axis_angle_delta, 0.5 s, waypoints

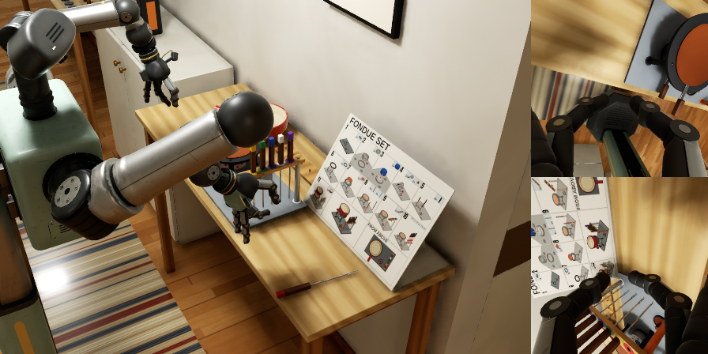R 512 -170 185, 71 -2 -71, -71 3 -71, 20, tips 0 -20 145, 23 101 131, 0 18 147, -23 103 129. L 489 425 201, 24 -24 -94, 25 -92 30, 21, tips 0 20 145, 23 -103 129, 0 -19 147, -23 -102 129. Base. Camera -68 -1207 1135, 39 71 -59, 87 -49 -1

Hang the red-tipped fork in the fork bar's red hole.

right position: -0.4 -7.7 -4.9; rotation: 0.67 0.07 -0.74 58.2; gripper: 2.0; thumb: 0.0 0.0 0.0; index: 0.0 0.2 -0.2; middle: 0.0 0.0 0.0; ring: 0.0 -0.1 0.0
left position: 0.0 0.0 0.0; gripper: 2.1; thumb: 0.0 0.0 0.0; index: 0.0 0.0 0.0; middle: 0.0 0.1 0.0; ring: 0.0 0.0 0.0
base: 0.0 0.0 0.0
